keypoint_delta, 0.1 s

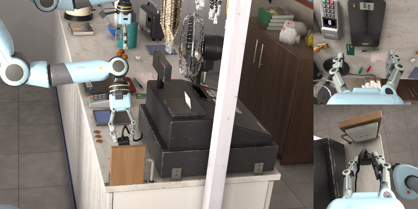R -50 787 1463, 15 85 -51, -99 11 -11, 35. L -95 690 2131, 0 100 0, -23 0 97, 104. Camera 889, 3 41 91, 100 -7 0

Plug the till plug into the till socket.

R502528515483463448514455448 L500500500
